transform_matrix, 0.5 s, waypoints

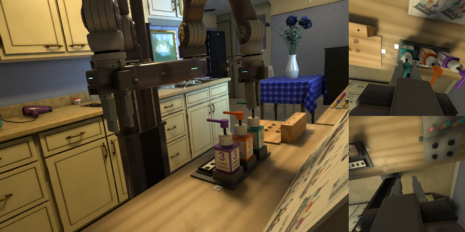R 285 -374 228, -1 1 -100, 1 -100 -1, 30. L 390 60 188, 1 0 -100, 1 -100 0, 22. Base. Camera 715 -634 347, -69 69 -23, 72 68 -11
right matrix: 1.000 0.015 -0.008 0.285 0.015 -1.000 0.007 -0.374 -0.008 -0.007 -1.000 0.228; gripper: 0.030
left matrix: 1.000 0.012 0.007 0.390 0.012 -1.000 -0.002 0.060 0.007 0.002 -1.000 0.188; gripper: 0.022
base: 0.000 0.000 0.000

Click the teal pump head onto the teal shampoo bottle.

right matrix: 1.000 0.015 -0.007 0.285 0.015 -1.000 0.006 -0.374 -0.007 -0.006 -1.000 0.228
left matrix: 1.000 0.012 0.008 0.390 0.012 -1.000 -0.003 0.060 0.008 0.003 -1.000 0.177; gripper: 0.014
